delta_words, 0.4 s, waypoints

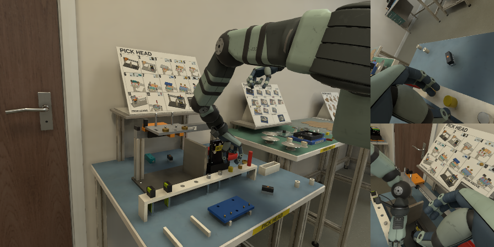R 283 10 831, -24 82 -52, -91 0 41, 29, tips 12 18 105, 20 60 105, 5 61 105, -8 34 55. L 190 294 754, -1 100 0, -99 -1 -12, 29, tips 12 -18 104, 19 -60 105, 6 -60 105, -9 -34 56. Base. Camera 401, 1 21 98, 100 -5 0

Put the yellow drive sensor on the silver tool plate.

R right 0 tipaway 0 open 1t500500499m500500500r500500500 L down 27 cw 1t500501500i500500500m500500500r500500500 B500500500
